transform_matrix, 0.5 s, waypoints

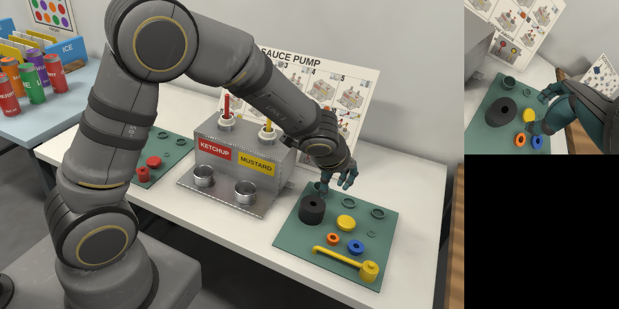R 454 -250 115, 0 0 -100, 90 -45 0, 46, tips 12 10 104, 20 68 105, 5 69 105. Base. Camera -136 -322 616, 70 38 -60, 49 -87 2
matrix: 0.446 0.895 0.001 0.454 0.895 -0.446 0.004 -0.250 0.004 -0.001 -1.000 0.115; gripper: 0.046; thumb: 0.012 0.010 0.104; index: 0.020 0.068 0.105; middle: 0.005 0.069 0.105
base: 0.000 0.000 0.000

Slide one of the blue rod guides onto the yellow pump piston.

matrix: 0.602 0.799 -0.002 0.417 0.799 -0.602 0.006 -0.329 0.004 -0.005 -1.000 0.053; index: 0.020 0.069 0.105
base: 0.000 0.000 -0.001
